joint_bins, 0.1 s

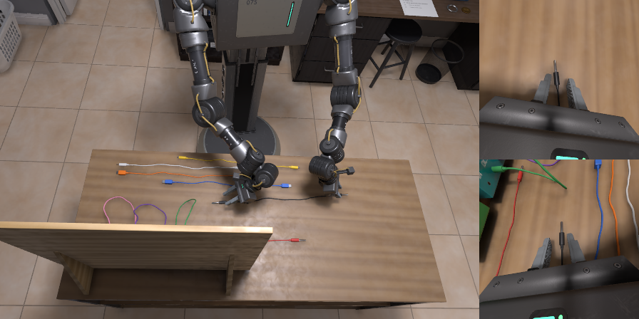R joints 43 -1 -55 48 -6 -103 129, 593 -194 52, 6 -68 -73, -100 -9 0, 31. L joints 39 11 -46 61 -13 -93 114, 628 262 51, 21 53 -82, 93 -36 0, 31. Torso joints 872. Base. Camera 1029 -302 1261, -44 14 -89, 17 98 7

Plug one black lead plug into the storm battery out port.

128 128 127 126 128 130 128 72 128 128 127 126 129 130 128 72 128 128 128 128
